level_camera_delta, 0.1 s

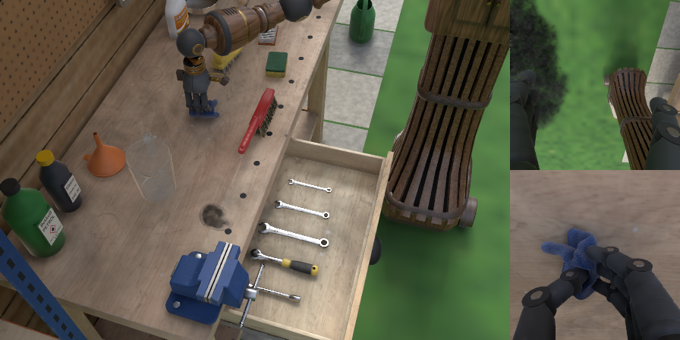R -212 1121 1144, 0 100 0, -19 0 -98, 5, tips 0 -14 145, 23 0 146, 0 8 147, -23 2 146. L 859 896 853, 0 100 0, -95 0 32, 126, tips 0 76 145, 23 -74 147, 0 -74 147, -23 -74 147. Camera 1350, -4 78 62, 100 5 0

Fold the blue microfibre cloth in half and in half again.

R503482510500500500495t500506498i500498499m500495498r500499500 L502500501500500500500
